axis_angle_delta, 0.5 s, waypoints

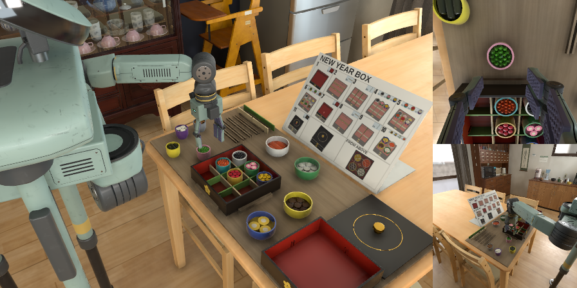R 526 264 813, 2 0 -100, 97 23 1, 61. Base. Camera 241 -670 1523, 25 76 -60, 94 -34 -3

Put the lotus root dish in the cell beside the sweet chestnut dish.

position: -4.8 17.1 -1.3; rotation: 0.15 0.99 -0.01 1.1
base: 0.0 0.0 0.0
